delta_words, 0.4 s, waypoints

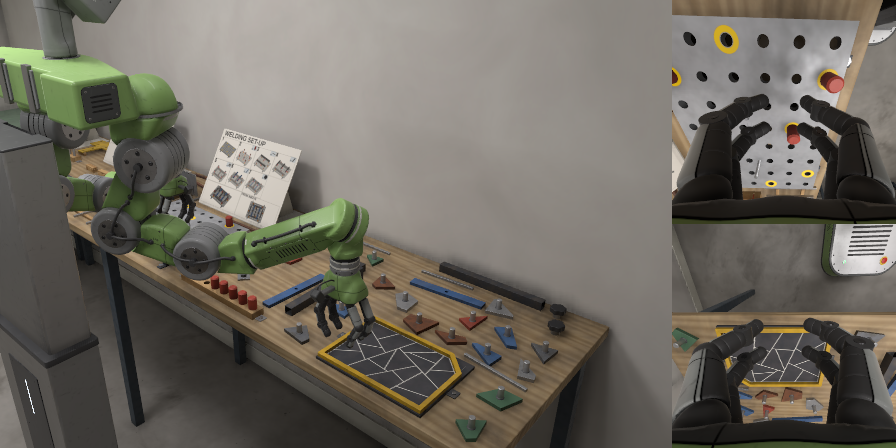R 18 716 1038, 0 100 0, -76 0 65, 44, tips 18 -30 146, 18 30 147, -18 30 147, -18 -30 147. L -502 764 1723, -1 100 1, -67 0 -74, 34, tips 18 25 147, 18 -25 147, -18 -25 147, -18 25 146. Base. Camera 873, 0 41 91, 100 0 0

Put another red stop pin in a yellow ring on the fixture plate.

R right 0 tipaway 0 close 1t500501500i500500500m500500500r500500500 L right 106 near 102 tipaway 0t500501499i500500499m500500500r500500500 B500500500
